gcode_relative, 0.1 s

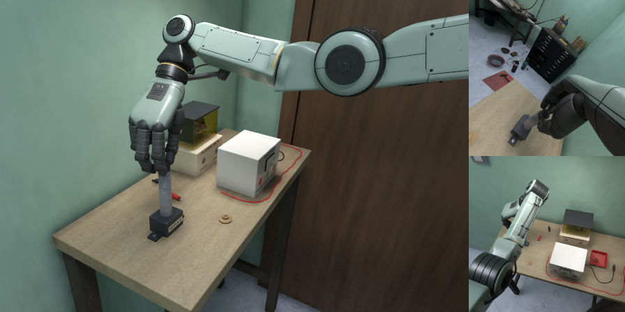R 769 115 168, 1 0 -100, -19 98 0, 25, tips 19 34 149, 31 78 150, 8 78 150, -13 48 80. Camera 359 542 484, 44 -77 -45, -85 -52 6

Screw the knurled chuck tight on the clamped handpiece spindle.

G91 G1 X-0.1 Y0.2 Z0.6 A0.1 B0.0 C-0.3 S23.7
M100 (index) 0.1 -2.5 0.0
